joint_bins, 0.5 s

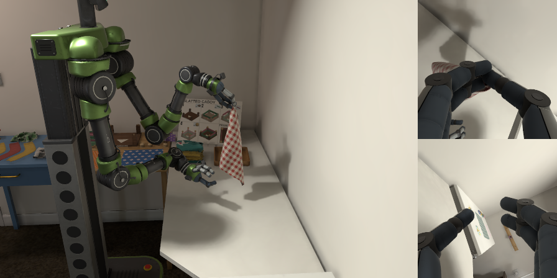R joints -48 0 89 -61 -83 107, 506 -93 174, 67 -72 15, -32 -10 94, 32, tips 0 -25 146, 12 24 147, -12 24 147. L joints -21 24 132 11 -81 140, 610 36 473, 72 -1 -70, 42 -79 44, 0, tips 0 3 142, 12 -4 145, -12 -7 145. Torso joints 666. Base. Camera 427 -1431 914, 5 92 -38, 100 -5 0

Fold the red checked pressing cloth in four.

113 130 102 84 150 124 62 128 129 128 128 128 128 128 128 128 128 128 128 128 128 128 0 128 128 128 128 128 128 128 128 128 128 128 128 128
